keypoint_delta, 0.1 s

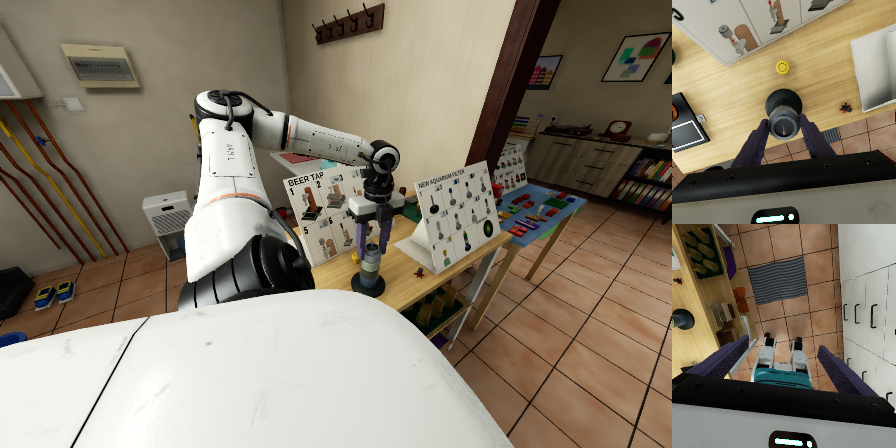R 283 149 20, 0 100 0, 23 0 -97, 128. L 98 393 480, 0 100 0, 93 0 37, 56. Base. Head 77 32. Camera 523, 0 53 85, 100 0 0

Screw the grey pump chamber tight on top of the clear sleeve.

R500500501501501500501500500 L500504500495501465505501535 B500500500
